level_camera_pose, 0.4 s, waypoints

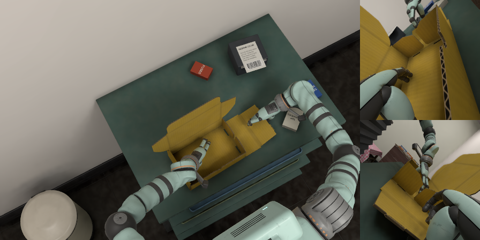R 193 1673 628, -38 91 -15, -85 -41 -33, 29, tips 13 10 91, 13 68 91, 5 37 62. L -14 1690 498, 1 100 3, -41 3 -91, 81, tips 13 31 89, 18 -110 90, 3 -108 92. Base. Camera 2469, -5 93 36, 100 5 0
R548918407462591485415459467029t500500500i500500500m500500500 L497923375501600503459503409081t500500500i500500500m500500500 B500500500

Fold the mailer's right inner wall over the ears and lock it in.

R543912404460590484416457467029t499500500m500500501 L497926374500600500458500409081t501495505m502507505
